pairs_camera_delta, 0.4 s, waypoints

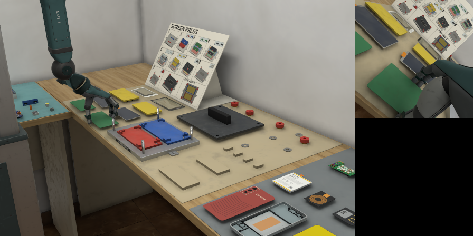R -273 -1 1554, 5 93 37, 85 -23 48, 69, tips 15 4 124, 21 88 125, 4 88 125. Base. Camera 568, -3 -93 -36

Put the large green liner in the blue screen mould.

position x=+0 y=-12 z=-5 grip=-15 thumb thumb_x=+0 thumb_y=+6 thumb_z=+0 index index_x=+0 index_y=-4 index_z=+0 middle middle_x=+0 middle_y=-2 middle_z=+0 | base forward=+0 left=+0 turn_left=+0.0
